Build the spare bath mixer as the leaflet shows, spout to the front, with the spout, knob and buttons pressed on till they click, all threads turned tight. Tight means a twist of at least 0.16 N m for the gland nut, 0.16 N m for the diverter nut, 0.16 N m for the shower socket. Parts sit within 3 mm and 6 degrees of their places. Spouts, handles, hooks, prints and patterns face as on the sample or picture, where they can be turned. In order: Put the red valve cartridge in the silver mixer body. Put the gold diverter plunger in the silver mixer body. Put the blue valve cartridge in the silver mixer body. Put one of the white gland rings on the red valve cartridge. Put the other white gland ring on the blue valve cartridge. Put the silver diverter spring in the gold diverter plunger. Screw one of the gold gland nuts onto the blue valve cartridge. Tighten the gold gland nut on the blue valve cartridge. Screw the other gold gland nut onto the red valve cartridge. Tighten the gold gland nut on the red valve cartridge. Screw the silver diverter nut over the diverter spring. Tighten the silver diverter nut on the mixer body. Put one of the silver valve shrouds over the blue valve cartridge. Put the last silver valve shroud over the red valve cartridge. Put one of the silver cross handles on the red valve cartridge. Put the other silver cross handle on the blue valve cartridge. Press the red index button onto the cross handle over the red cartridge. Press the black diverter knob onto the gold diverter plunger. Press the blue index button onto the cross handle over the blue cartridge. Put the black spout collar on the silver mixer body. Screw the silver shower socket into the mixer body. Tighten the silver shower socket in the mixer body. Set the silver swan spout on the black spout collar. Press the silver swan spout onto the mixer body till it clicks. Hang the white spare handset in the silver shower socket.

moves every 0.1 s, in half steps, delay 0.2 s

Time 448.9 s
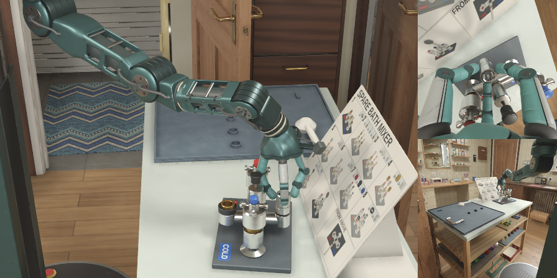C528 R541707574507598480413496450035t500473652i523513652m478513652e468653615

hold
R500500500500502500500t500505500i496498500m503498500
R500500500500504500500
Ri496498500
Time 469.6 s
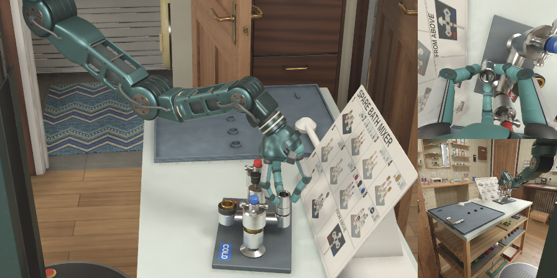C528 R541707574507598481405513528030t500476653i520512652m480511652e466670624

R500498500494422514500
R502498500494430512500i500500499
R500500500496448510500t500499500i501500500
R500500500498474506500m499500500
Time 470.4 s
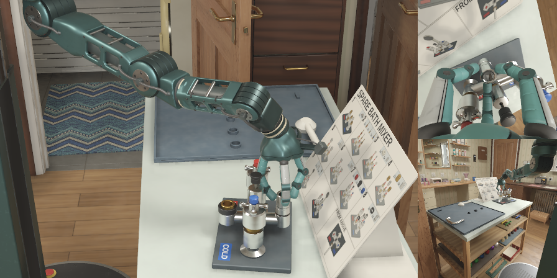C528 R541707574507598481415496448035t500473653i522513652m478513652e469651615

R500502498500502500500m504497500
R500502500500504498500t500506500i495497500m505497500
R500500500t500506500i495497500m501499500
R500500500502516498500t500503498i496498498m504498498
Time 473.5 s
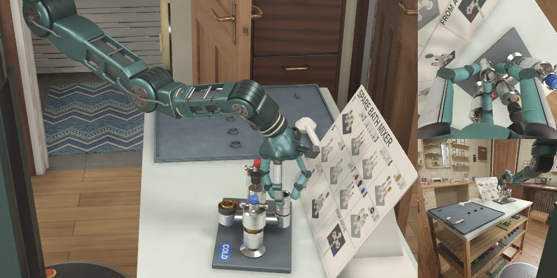C528 R541707574507598481408499461035t500474652i523513651m478512652e468656616

R498500500
R500500500500500500500
hold
hold
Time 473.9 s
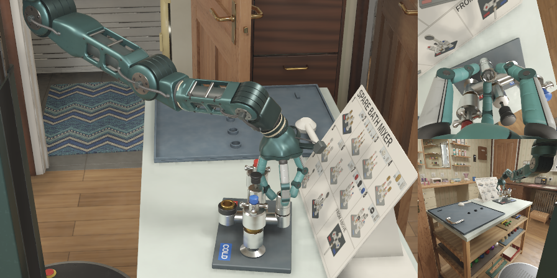C528 R541707574508598481415497448036t500474652i523513652m477513652e468653615

hold
hold
R500500498
hold
R500500498
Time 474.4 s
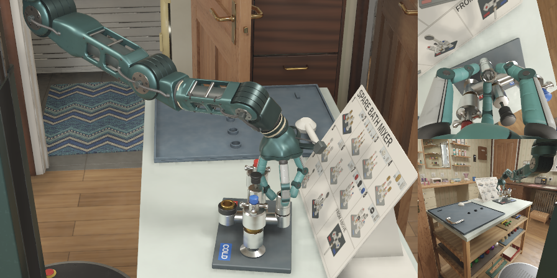C528 R541707574508598481415497448036t500474652i523513652m477513652e468653615

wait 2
Rt500502500i498499500m502499500
R500500500500502500500t500505500i496497500m504498500
R500500500500504500500
R500500500500508500500t500505500i496497500m504498500
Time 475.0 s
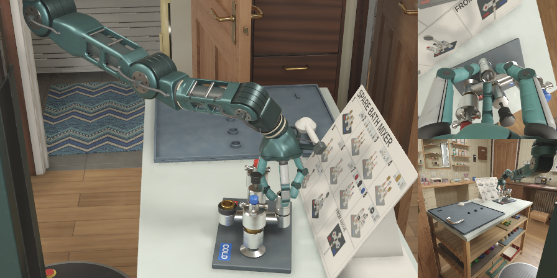C528 R541707574508598481414497448032t500476652i521512653m479512652e468652615

R500500500502534494500t500501500i499500500m501500500
R500500500506560488500t500505498i493496497m507496497
R500502502505576484500t500510495i487492493m515492492
R500500500505582484500t500514493i482490490m518489490
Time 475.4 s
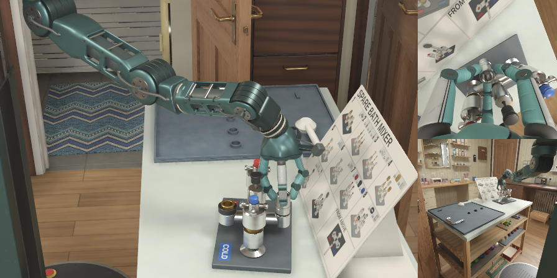C528 R541707574507598481405501470028t500478653i519511653m480511653e467661617

R500500500505584484500
R502498500505582484500
R502498500504556488500i484491492m516490492
R502498500500522494500
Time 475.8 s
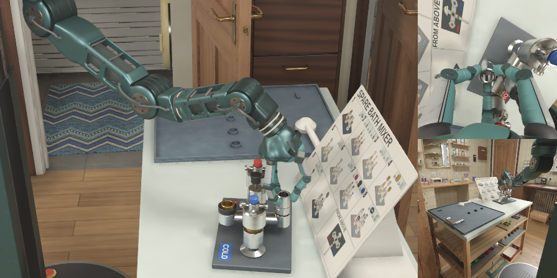C528 R541707574507598481406512530025t500479652i518510651m482511652e466670624

hold
hold
R500498500t500508497i490494496m510494496
R500498500500498500500t500501499i498499499m502499499
Rt500499500i501500500m499500500
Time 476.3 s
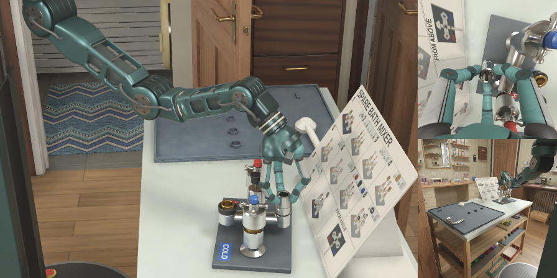C528 R541707574507598480409515540025t500479652i518510652m481511652e466671625

R500500500500492500500t500499500i501501500m499501500
R500500500498462506500t500498500i501501500m499501500
R500502500494432514500t500497500i502501500m498501500
R500500500495420516500
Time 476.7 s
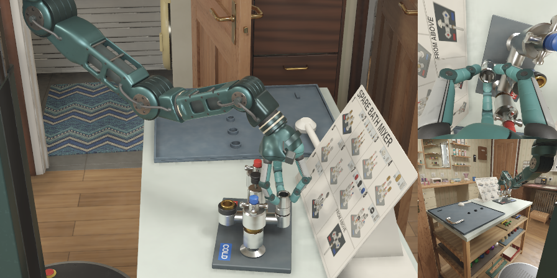C528 R541707574507598481405513528030t500477652i520512652m479512652e466670624

R500500500495418516500i501501499
R500500500494424514500
R500500498494430512500i501500500
R500498498496446510500t500499500
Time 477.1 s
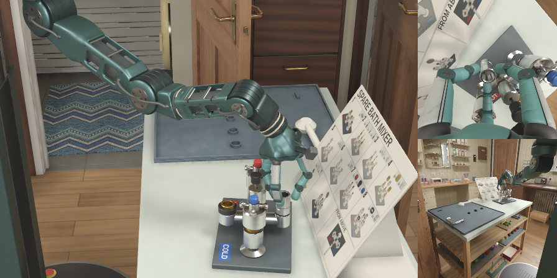C528 R541707574507598480405501470034t500474652i522512651m478513652e467661618

R500498500i501501501m499500500
R500500500500492502500
hold
R500498500
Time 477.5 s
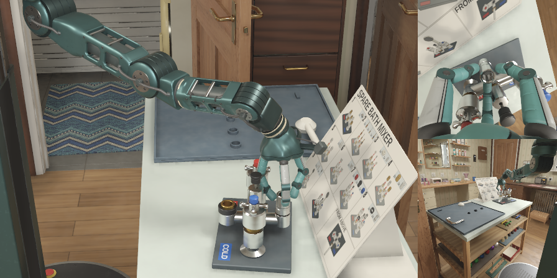C528 R541707574507598481415496448036t500474652i523513652m477513652e469651615

R498500500500502500500t500505500i496498500m504498500
hold
R500500500500504498500t500505500i496498500m504498500
Rt500505500i496498500m504497500
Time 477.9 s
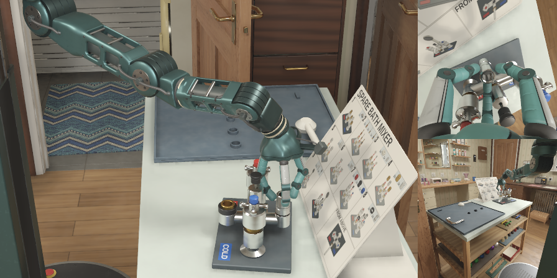C528 R541707574507598481415496448030t500477652i521512652m479512653e469651615

R500500500502516496500t500502499i497498499m504498499
R500500500504546492500t500507497i490494495m510494495
R500502500506570488500t500512494i484491491m517490491
R502500502505580484500t500514493i483490491m518490490
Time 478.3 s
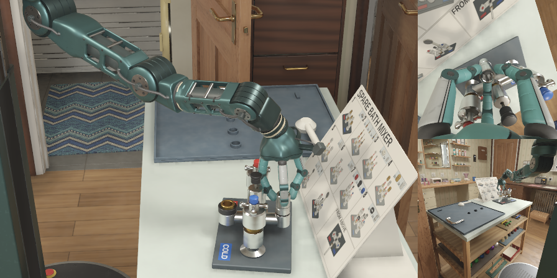C528 R541707574508598481410499457028t500478653i519511653m480511653e468655615

R502500502505582484500i484491492
R502498502505582484500i485491492
R502498502503574484500
R502498500502544490500t500514493m516490491
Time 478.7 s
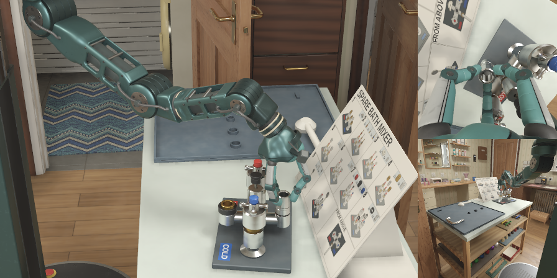C528 R541707574507598481403511522025t500479652i517510651m482511652e466669623

R502498500500514496500
hold
hold
Rt500510496i491494496m511493495
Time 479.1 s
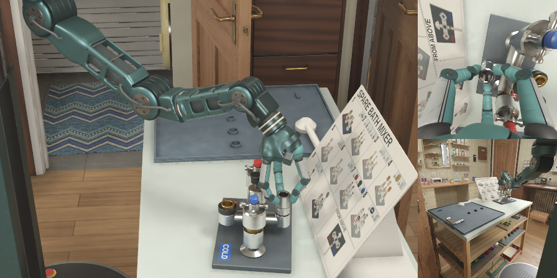C528 R541707574507598481410514540025t500479652i517510651m482511652e466671625

R502498500500496500500t500502499i498499499m503498499
Rt500499500i501500500m499500500
R502498500500490500500t500499500m499501500
R502500500496462506500t500498500i501501500m499501500
R500502500494434514500t500497500i501501500m498501500
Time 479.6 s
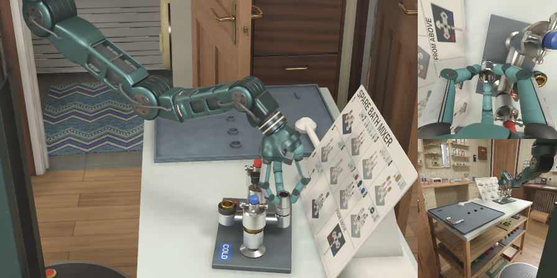C528 R541707574507598481409514538028t500477653i519511651m480511652e466671625

R500500500495418516500
R500500500495416516500
R500500500494424514500
R500498500496432514500i501500500
